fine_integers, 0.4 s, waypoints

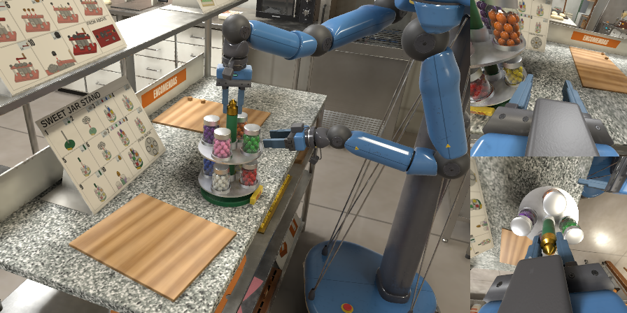R 567 247 1132, 0 0 -100, -100 -10 0, 31. L 450 114 978, 93 -26 -26, -27 -96 0, 61. Base. Camera 459 1378 1623, 7 -87 -50, -99 -11 4
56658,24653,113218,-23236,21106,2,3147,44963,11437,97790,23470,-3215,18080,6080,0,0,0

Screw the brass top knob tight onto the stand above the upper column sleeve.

56518,24613,113191,-14997,27579,-8,37,44916,11367,97827,23471,-3220,18085,6080,107,52,2
